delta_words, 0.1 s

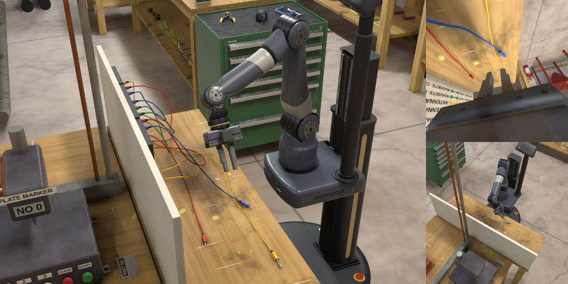R 26 935 1347, 22 82 -53, 93 0 38, 18. Base. Camera 1051, -2 53 85, 100 3 0

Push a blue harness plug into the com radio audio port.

R right 16 down 12 near 16 ccw 10 B500500500
